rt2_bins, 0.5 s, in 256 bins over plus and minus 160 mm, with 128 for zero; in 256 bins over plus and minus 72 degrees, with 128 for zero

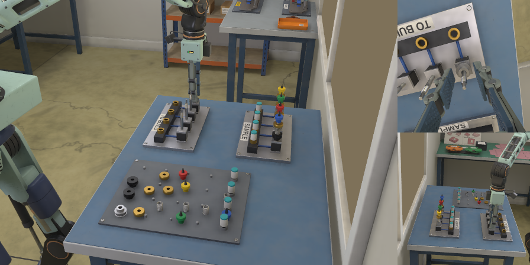R 453 452 68, 1 1 -100, -12 99 1, 37. Base. Camera 863 -750 673, -27 82 -51, 95 31 0

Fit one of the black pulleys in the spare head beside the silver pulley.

0 128 114 178 127 128 139 187 128 128 128
